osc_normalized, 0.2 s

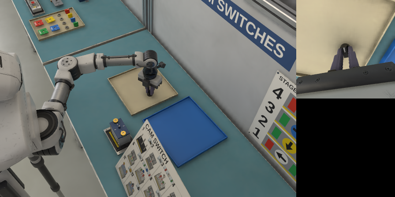R 740 249 29, -1 0 -100, 60 -80 0, 15. Base. Camera 402 -658 1153, 22 60 -77, 94 -34 0

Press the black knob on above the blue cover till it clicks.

[0.000, 0.000, 0.000, 0.000, 0.000, 0.000, 1.00, 0.000, 0.000, 0.000]
